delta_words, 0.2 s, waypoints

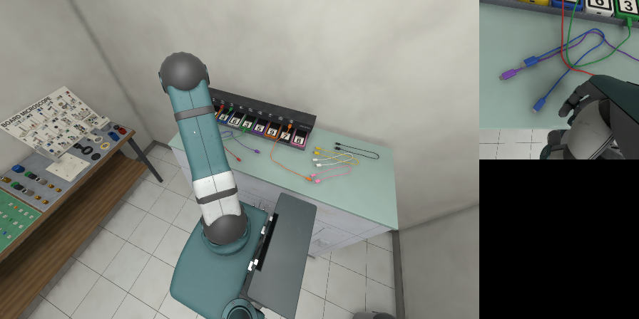R -234 727 594, -58 80 -15, 67 57 49, 14, tips 17 26 106, 17 67 108, 6 43 74. Base. Head -66 55. Camera 784, 0 82 57, 100 0 0

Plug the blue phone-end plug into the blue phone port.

R left 7 up 1 away 9 tipnear 15 cw 27 tipright 4 close 1t500501500i500500500m500500500 B499500500
